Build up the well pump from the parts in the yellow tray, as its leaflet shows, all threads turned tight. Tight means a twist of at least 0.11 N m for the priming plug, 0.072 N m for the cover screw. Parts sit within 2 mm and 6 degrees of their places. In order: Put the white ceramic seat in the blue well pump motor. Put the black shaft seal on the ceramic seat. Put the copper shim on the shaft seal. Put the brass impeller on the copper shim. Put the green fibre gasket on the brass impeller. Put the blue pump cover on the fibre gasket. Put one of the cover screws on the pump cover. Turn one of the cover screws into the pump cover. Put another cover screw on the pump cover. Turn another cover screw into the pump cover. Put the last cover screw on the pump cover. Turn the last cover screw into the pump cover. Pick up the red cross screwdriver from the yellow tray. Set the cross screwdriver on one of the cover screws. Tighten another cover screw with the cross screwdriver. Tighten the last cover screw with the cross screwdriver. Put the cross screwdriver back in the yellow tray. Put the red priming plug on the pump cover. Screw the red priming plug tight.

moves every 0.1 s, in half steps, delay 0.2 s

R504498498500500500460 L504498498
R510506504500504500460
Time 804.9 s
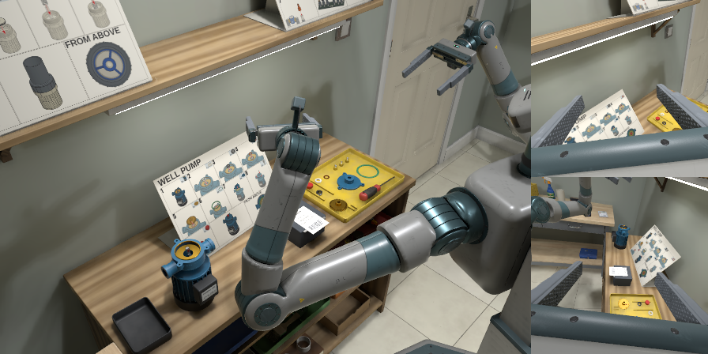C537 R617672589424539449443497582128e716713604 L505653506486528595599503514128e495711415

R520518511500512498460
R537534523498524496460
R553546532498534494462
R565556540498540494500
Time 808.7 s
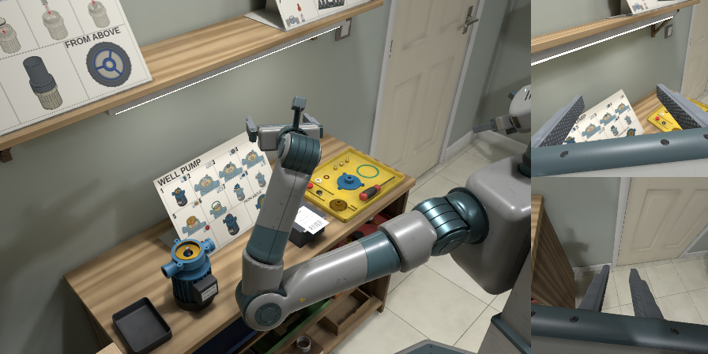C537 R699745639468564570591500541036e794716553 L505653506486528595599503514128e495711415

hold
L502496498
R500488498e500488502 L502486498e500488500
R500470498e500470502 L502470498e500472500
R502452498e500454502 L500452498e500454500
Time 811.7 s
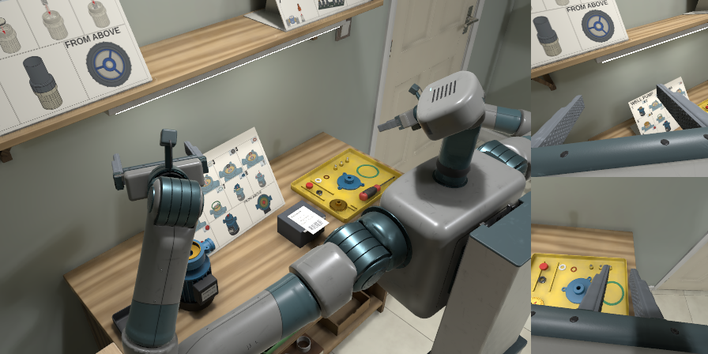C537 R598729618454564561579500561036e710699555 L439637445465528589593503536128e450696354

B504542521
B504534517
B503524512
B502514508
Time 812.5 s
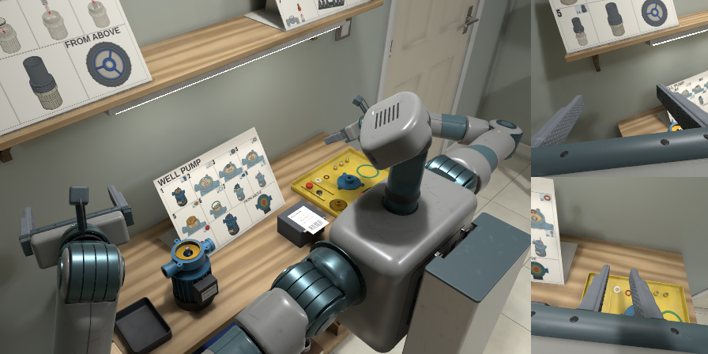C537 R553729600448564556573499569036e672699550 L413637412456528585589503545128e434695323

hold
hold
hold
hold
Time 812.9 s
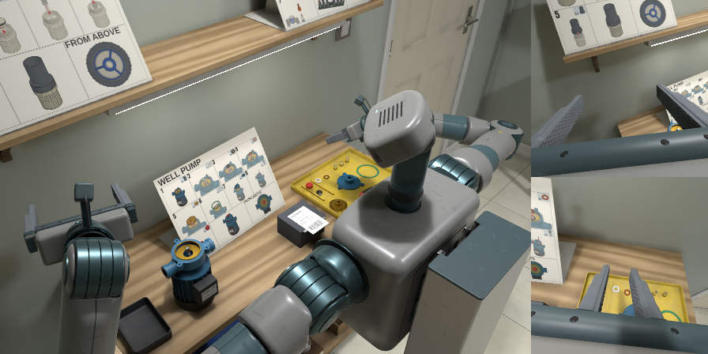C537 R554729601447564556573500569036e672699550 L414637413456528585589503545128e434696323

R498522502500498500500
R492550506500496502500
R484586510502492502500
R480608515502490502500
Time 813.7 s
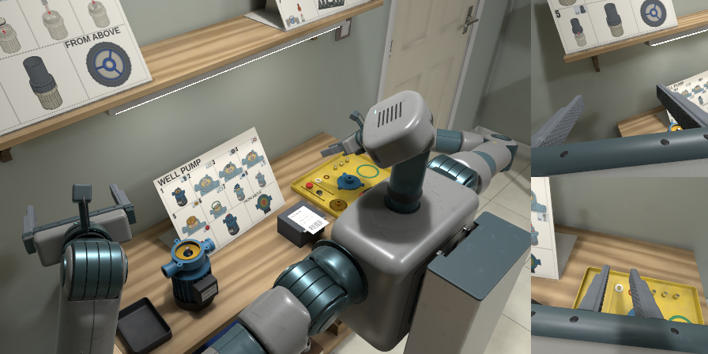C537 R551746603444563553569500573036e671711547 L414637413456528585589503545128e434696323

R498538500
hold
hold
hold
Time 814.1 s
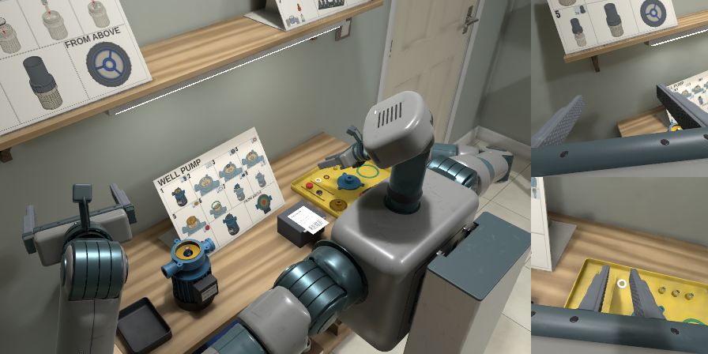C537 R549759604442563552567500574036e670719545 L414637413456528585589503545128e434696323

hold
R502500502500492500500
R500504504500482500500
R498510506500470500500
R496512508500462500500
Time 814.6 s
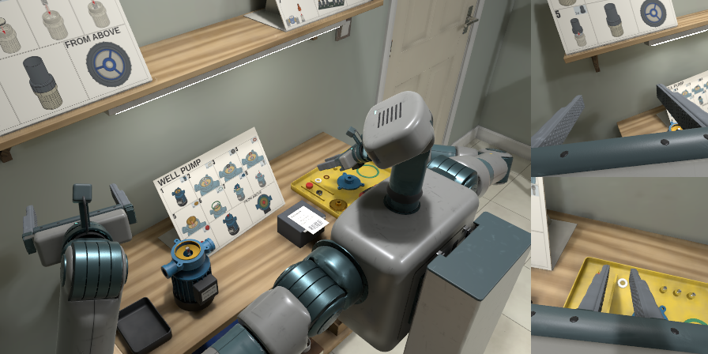C537 R549760604441563552566500575036e670719544 L414637413456528585589503545128e434696323

R496512510498456502500
R498510512500456502500
R500510512500456502500
R500510510500458500500
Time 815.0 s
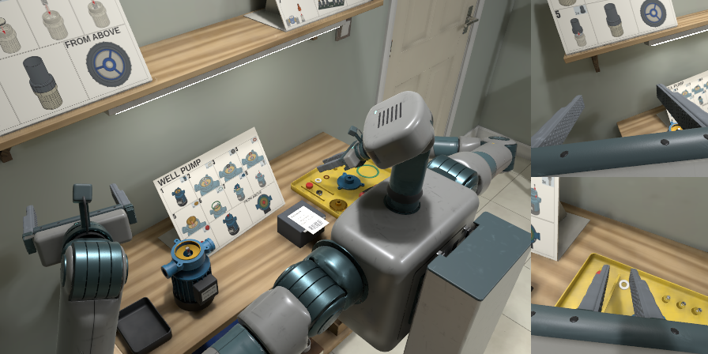C537 R548762605432563538549500587036e671709548 L414637413456528585589503545128e434696323

R498510510500458500500
R498510508500456502500
R496510506500452502500
R498510506500450502500
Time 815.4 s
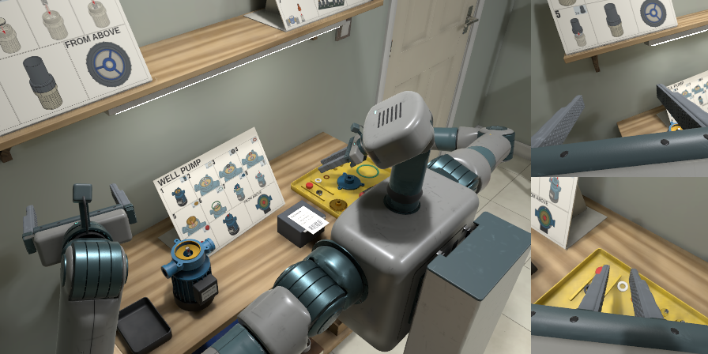C537 R548765608425563520527500596036e669704551 L414637413456528585589503545128e434696323

R498510506500450502500
R500512506500452502500
R500512506500452502500
R502512506502452502500
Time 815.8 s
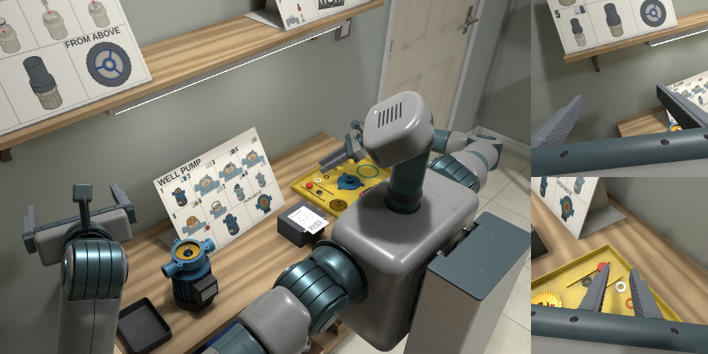C537 R548767610422563499499501600036e662714553 L414637413456528585589503545128e434696323

R502514506502454500500
R504514506500456500500
R502516506500462500500
R502520504500472500500
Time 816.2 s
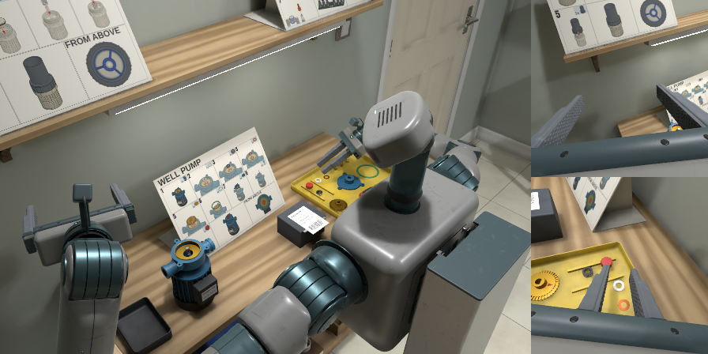C537 R548769611425562477471500596036e648721558 L414637413456528585589503545128e434696323

R502520500
hold
R502504498500498498500
hold
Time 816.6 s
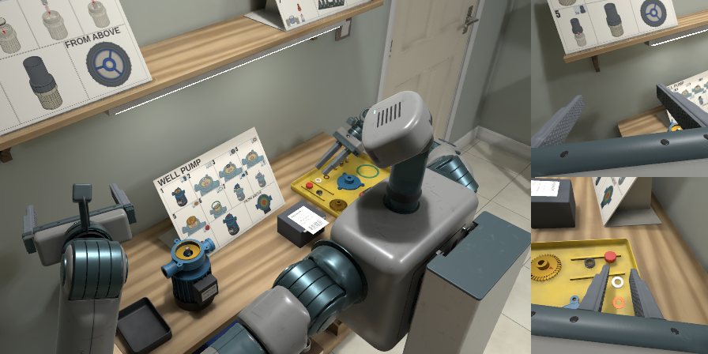C537 R548773612430561463454500589036e635722562 L413637413456528585589503545128e434696323

hold
hold
hold
R502500498
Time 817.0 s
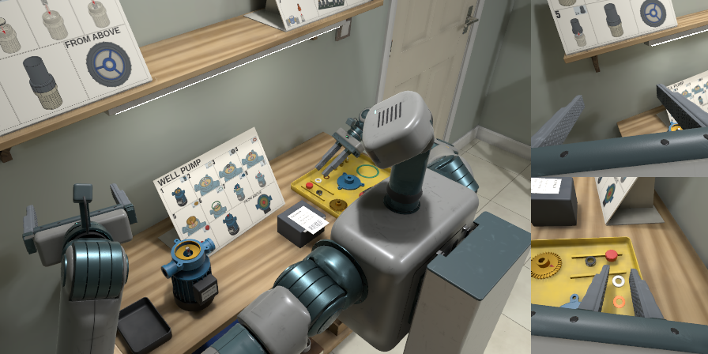C537 R548774612431562463453501588036e634722563 L414637413456528585589503545128e434696323

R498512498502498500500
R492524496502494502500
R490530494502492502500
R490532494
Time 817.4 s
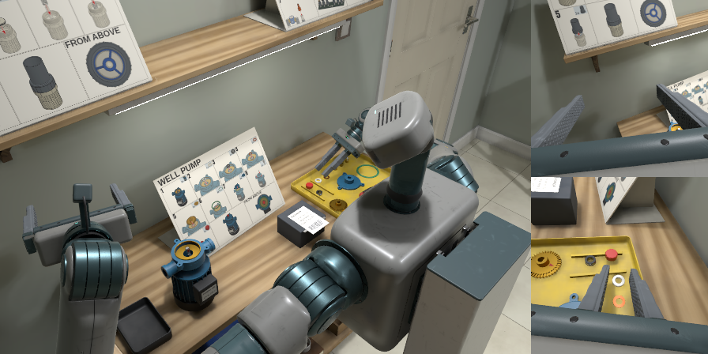C537 R548775612431562463453500588036e634723563 L414637413456528585589503545128e434696323

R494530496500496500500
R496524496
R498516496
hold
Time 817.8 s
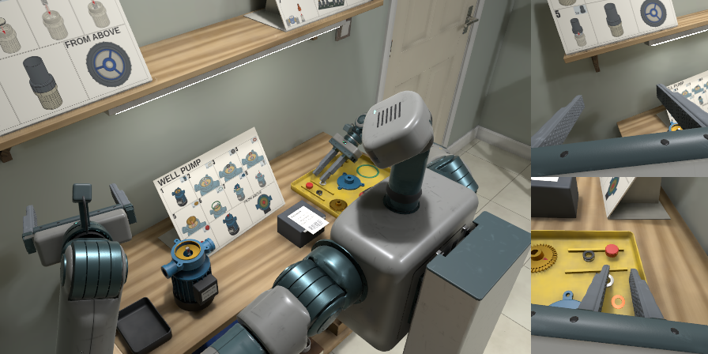C537 R546780612432561460450500586036e629725563 L414637413456528585589503545128e434696323

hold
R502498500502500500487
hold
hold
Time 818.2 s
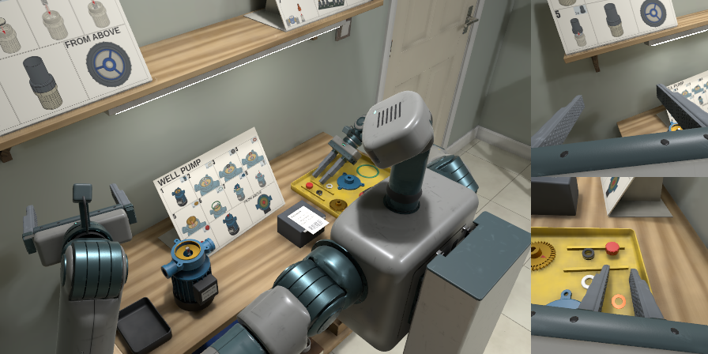C537 R546782611432561460449500586033e628726563 L414637413456528585589503545128e434696323

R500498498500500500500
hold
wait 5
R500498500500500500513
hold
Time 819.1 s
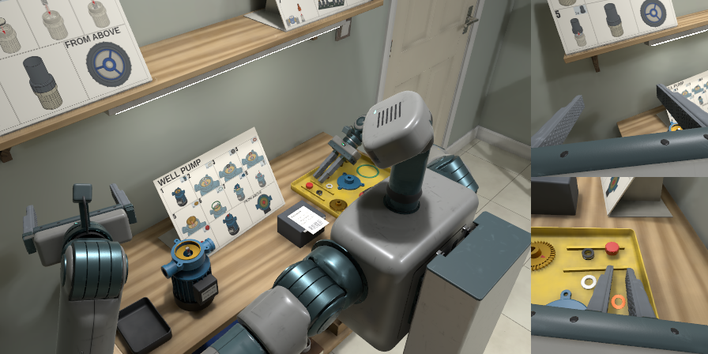C537 R545782611432562460449499586023e628726563 L414637413456528585589503545128e434696323

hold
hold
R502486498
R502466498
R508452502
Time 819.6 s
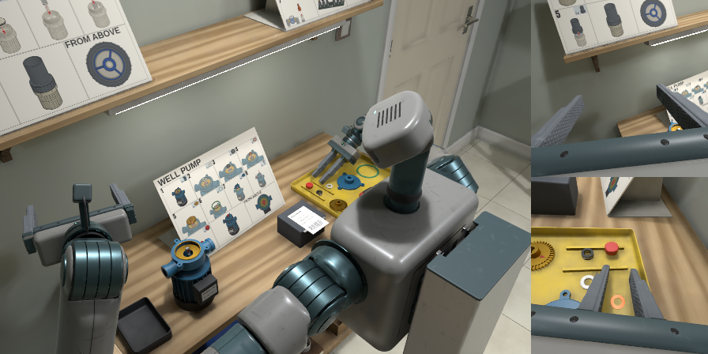C537 R545782612432562460449500586036e628725563 L414637413456528585589503545128e434696323

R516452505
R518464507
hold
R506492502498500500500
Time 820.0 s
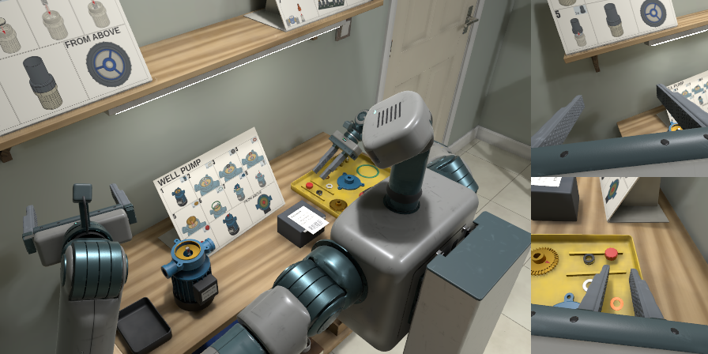C537 R546776612432562460449499586036e630723564 L414637413456528585589503545128e434696323

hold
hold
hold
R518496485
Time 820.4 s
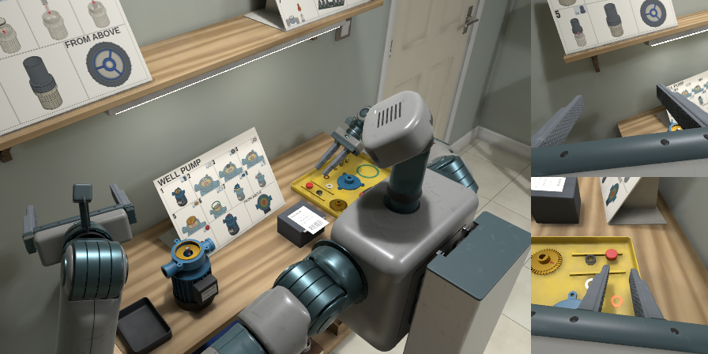C537 R548774613432562460449500586036e631722564 L414637413456528585589503545128e434696323

R533494471
R549496454
R550504446
R535522453500498500500
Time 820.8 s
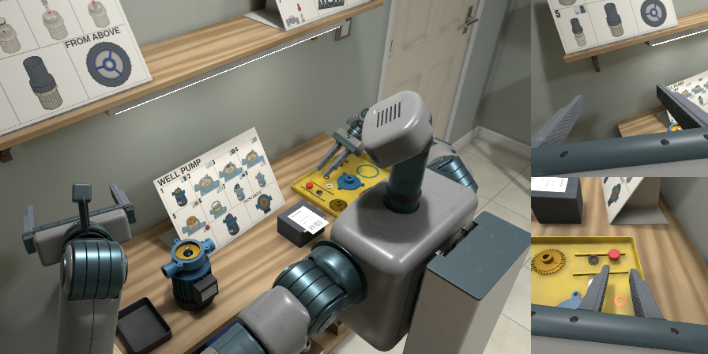C537 R550774611432562460449500586036e634722563 L413637413456528585589503545128e434696323

R511538468500498500500
R496542484
R494538492
R498524496
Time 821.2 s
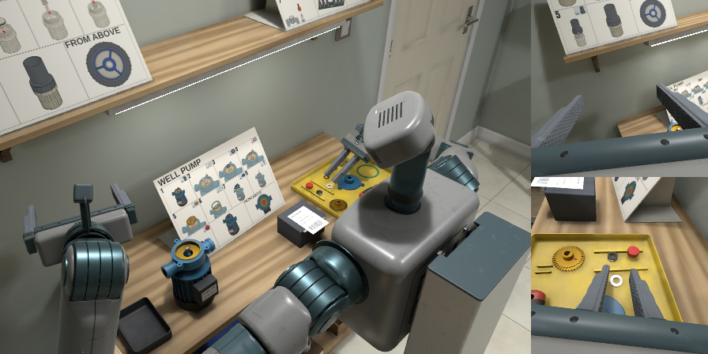C537 R556776604433562460449500586036e645722559 L414637412456528585589503545128e434696323

hold
hold
R500498498500500500487
hold
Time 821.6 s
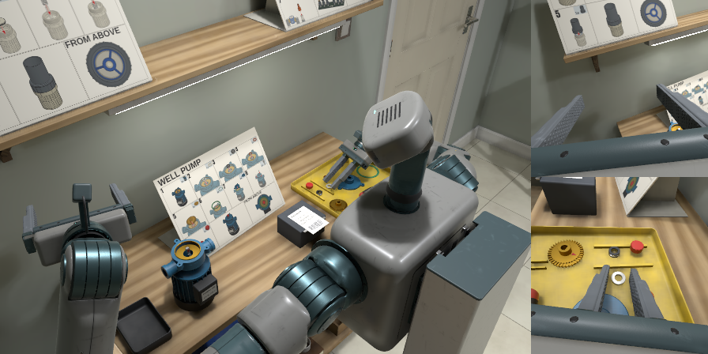C537 R555782603433562460449500586036e643725558 L414637413456528585589503545128e434696323

hold
hold
hold
R502498498500500500497
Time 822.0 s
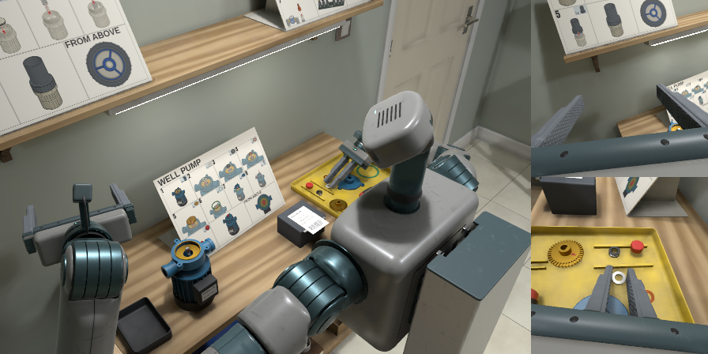C537 R555782603433562460449500586025e643725558 L414637413456528585589503545128e434696323

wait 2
R502482500
R500466498
R496444494
R490434484
R469432463500502500500
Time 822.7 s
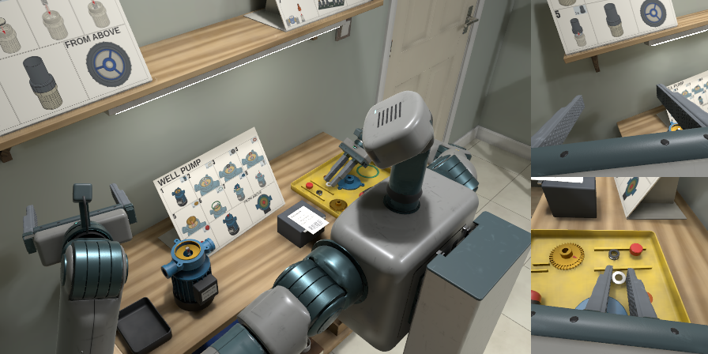C537 R555779603433562459449500586025e644724558 L414637413456528585589503545128e434696323

R444438438500504500500
R427444416500506502500
R419450406500506502500
R417452405500506502500
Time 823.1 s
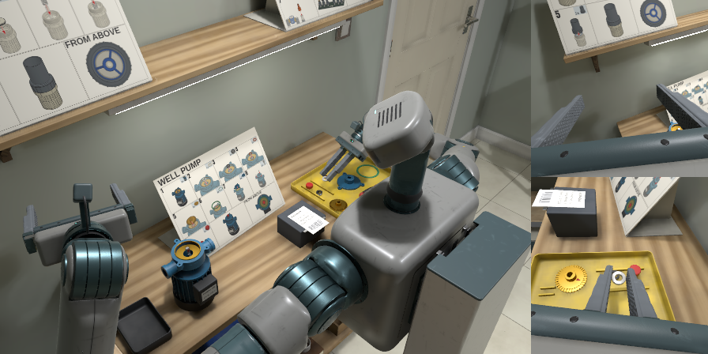C537 R549768596433562461450500587025e649720558 L414637413456528585589503545128e434696323

R415454403500506502500
R413454403500506502500
R413454403498506502500
R415454403498506502500
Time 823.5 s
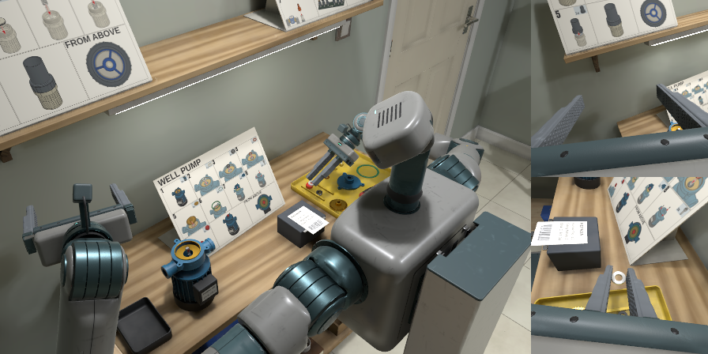C537 R534760580431563464453500588025e652719557 L414637413456528585589503545128e434696323

R415456405498506502500
R415454405500506502500
R415454405500506500500
R417454405500506500500
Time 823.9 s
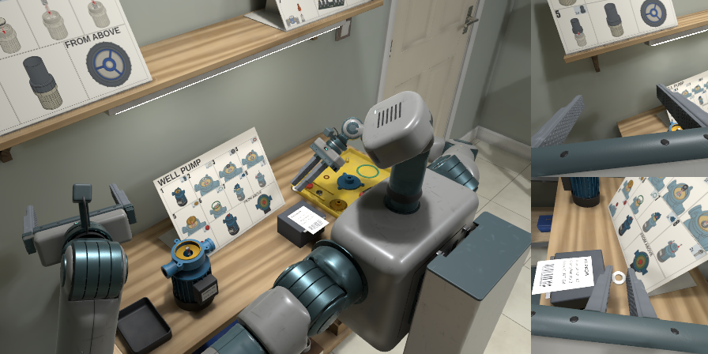C537 R520753563429562466457500590025e648720558 L414637413456528585589503545128e434696323

R417454405500506502500
R417456405500506502500
R415456405500506502500
R415454405500506500500
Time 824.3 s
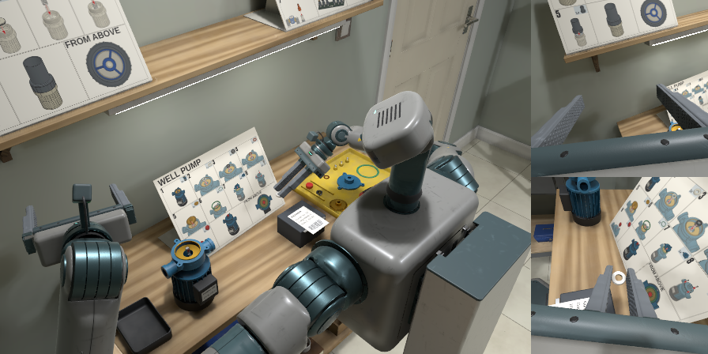C537 R505746547428562469460500592025e637723561 L413637413456528585589503545128e434696323

R415454405498506500500
R417454405498506500500
R417454405500506502500
R417454405500506502500
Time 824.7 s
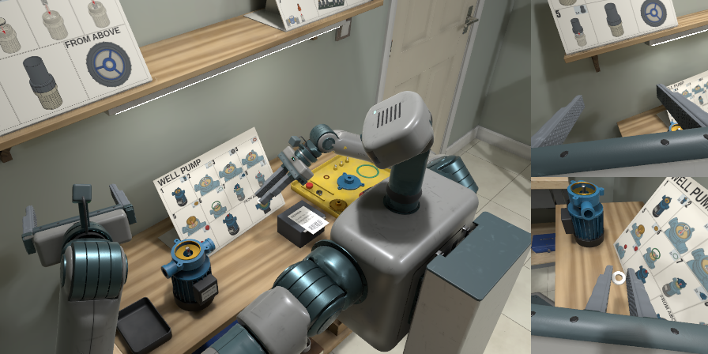C537 R490738531427562471463500593025e619728563 L413637413456528585589503545128e434696323

R417454405500506502500
R417458405500506500500
R417462403500506500500
R415468403500508502500
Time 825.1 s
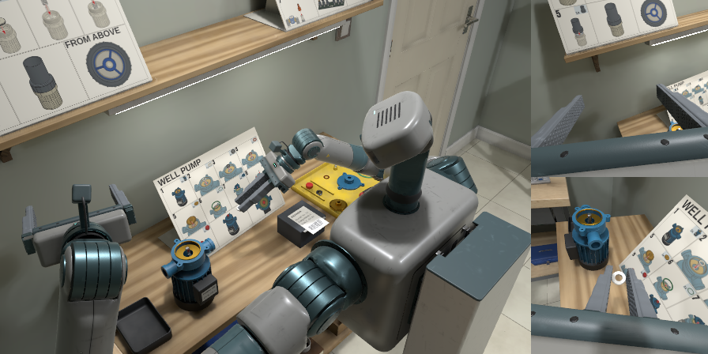C537 R476731514426562474466500594025e596731562 L413637412456528585589503545128e434696323

R415476401500508502500
R413486401
R415494403500506500500
R419502406500506500500
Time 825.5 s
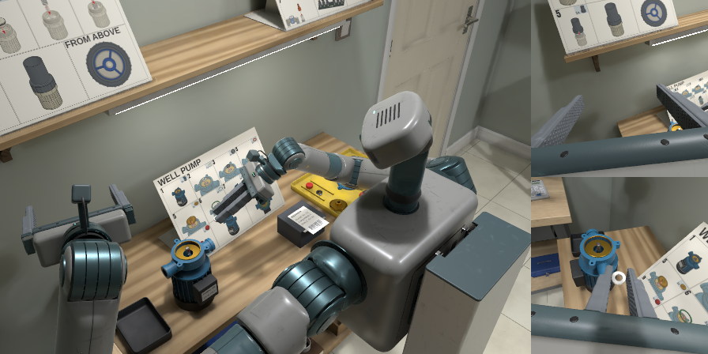C537 R461726497425562477470500596025e571732556 L413637412456528585589503545128e434696323

R427508416500506500500
R450518440500504502500
R471528465
R492524484
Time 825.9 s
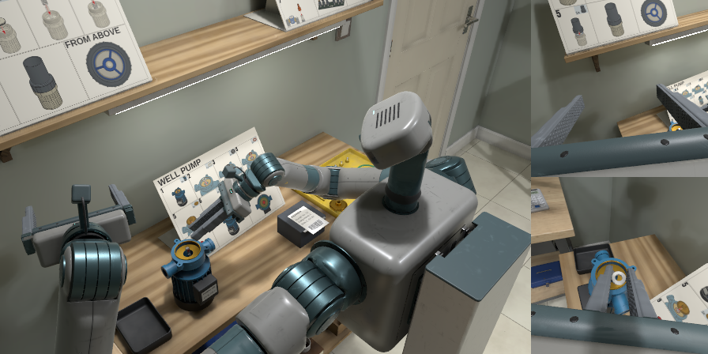C537 R447727482425562479474500596025e551733544 L413637412456528585589503545128e434695323

R500512494
R502502498500500500500
hold
hold
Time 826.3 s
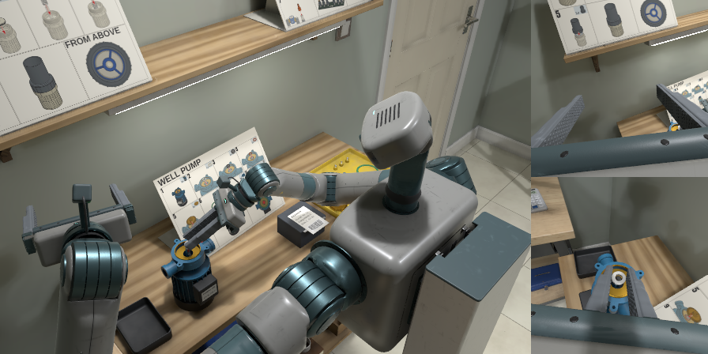C537 R444731479424562480474500597025e548736540 L414637413456528585589503545128e434695323

hold
R504498500
hold
R506498502
hold
R506498500
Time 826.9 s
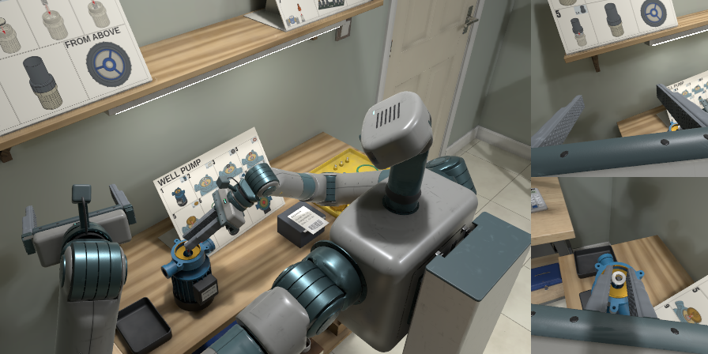C537 R444731479424562480474500597025e548736540 L413637412456528585589503545128e434695323

hold
R504498500
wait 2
R496502498
R490504498
R490504496
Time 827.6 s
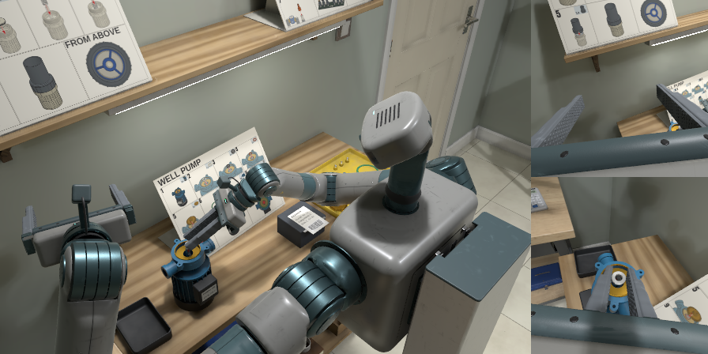C537 R445731479424562480474500597025e548736540 L413637412456528585589503545128e434695323

hold
R500500500
hold
hold
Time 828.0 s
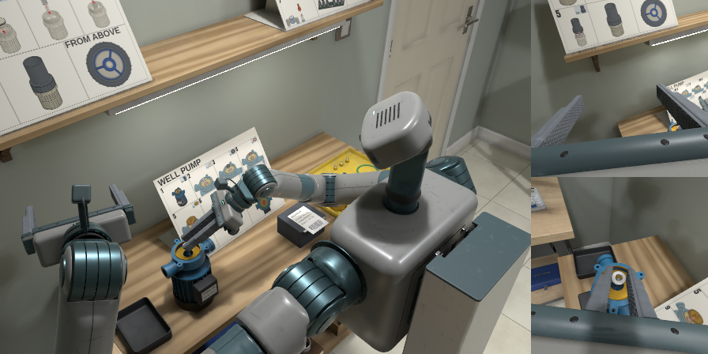C537 R443732478424562480474500597025e547736539 L413637412456528585589503545128e434695323

R502500500
R502504500
R502506500
R502508502
R502510502
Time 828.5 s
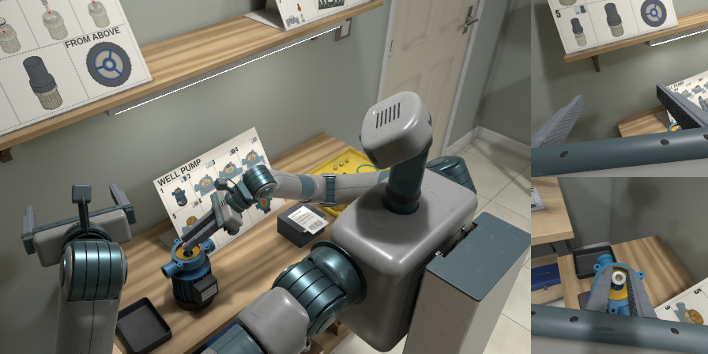C537 R443732478424562480474500597025e548736539 L413637412456528585589503545128e434695323

R504510500
R504510500
R504510500
R502510500
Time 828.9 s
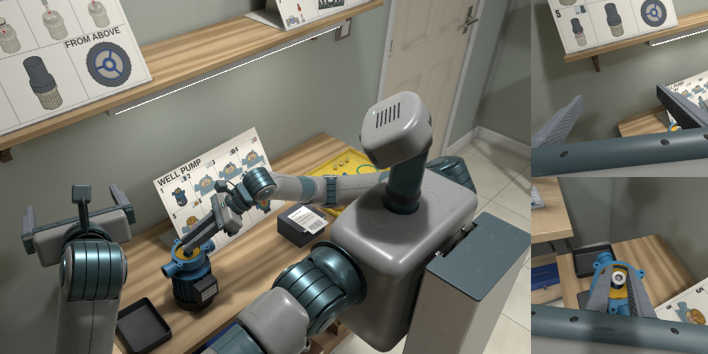C537 R443734479424562480474500597025e549738539 L413637412456528585589503545128e434695323

R502512500
R502512500
R504510500
R504508500500500500508
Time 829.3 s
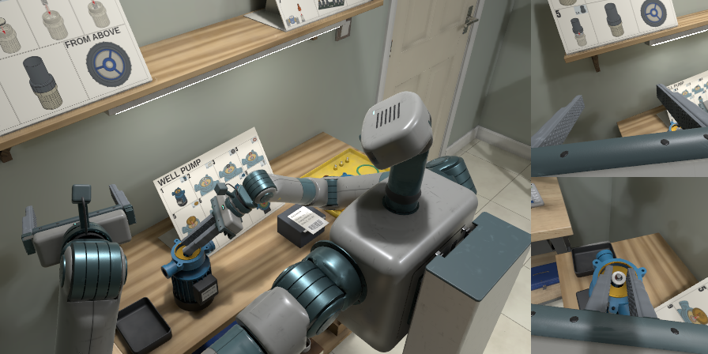C537 R443736479424562480474500597025e550739538 L413637412456528585589503545128e434695323

hold
hold
hold
hold
